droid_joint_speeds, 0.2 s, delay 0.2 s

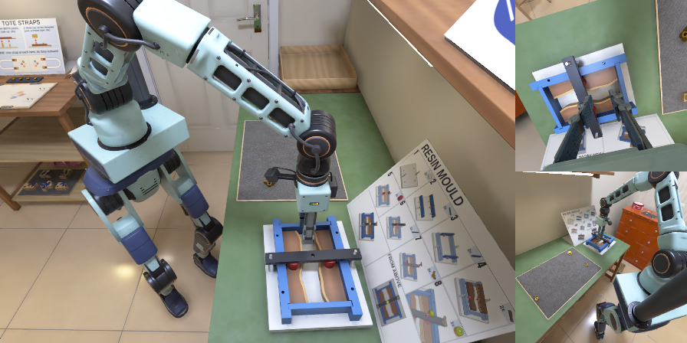R joints 6 47 29 88 -27 51 -10, 579 123 129, 1 0 -100, -66 75 -1, 38. Torso joints 405. Base. Camera 765 -234 709, -49 52 -70, 76 65 -4

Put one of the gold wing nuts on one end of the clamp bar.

[-0.28, -0.33, -0.02, 0.61, 0.06, -0.31, 0.53, 0.73, 0.001, 0.000, 0.000, 0.00]
